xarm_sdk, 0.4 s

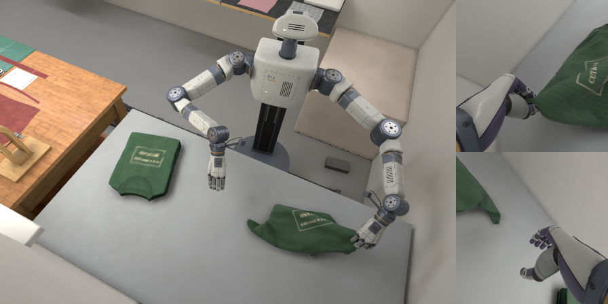R 612 -149 160, 8 3 -100, 96 27 8, 61, tips 15 9 124, 21 85 125, 4 85 125, -13 86 122, -28 88 109. L 706 460 133, 16 -8 -98, -85 49 -18, 2, tips 15 -35 126, 22 -52 126, 4 -52 127, -13 -47 122, -28 -49 109. Base. Camera 1175 -4 1299, -53 -12 -84, -27 96 4
right.set_servo_cartesian([611.9, -149.4, 160.0, 175.3, -0.3, 105.4])
right.set_gripper_position(540)
right.move_thumb(14.9, 9.1, 124.5)
right.move_index(21.2, 84.9, 125.2)
right.move_middle(4.0, 85.3, 125.1)
right.move_ring(-12.5, 85.8, 121.7)
right.move_little(-28.1, 88.0, 108.9)
left.set_servo_cartesian([705.5, 460.4, 133.3, -169.9, 0.4, -119.7])
left.set_gripper_position(16)
left.move_thumb(14.9, -34.9, 125.6)
left.move_index(22.4, -51.8, 126.2)
left.move_middle(3.5, -51.6, 126.7)
left.move_ring(-13.0, -47.3, 122.1)
left.move_little(-27.8, -48.6, 108.8)
base.move(0.0, 0.0, 0.0)

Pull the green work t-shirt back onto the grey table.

right.set_servo_cartesian([642.1, -91.7, 154.3, 176.4, 0.1, 105.5])
right.set_gripper_position(547)
right.move_thumb(15.1, 8.5, 124.5)
right.move_index(21.2, 85.2, 125.2)
right.move_middle(4.1, 85.6, 125.1)
right.move_ring(-12.5, 86.1, 121.7)
right.move_little(-28.0, 88.1, 108.9)
left.set_servo_cartesian([705.0, 459.9, 132.6, -170.2, 0.1, -119.8])
left.set_gripper_position(0)
left.move_thumb(20.7, -81.5, 99.5)
left.move_index(17.3, -24.4, 112.5)
left.move_middle(5.2, -36.9, 118.6)
left.move_ring(-12.7, -46.6, 121.8)
left.move_little(-27.8, -49.1, 108.8)
base.move(0.0, -0.1, 0.0)
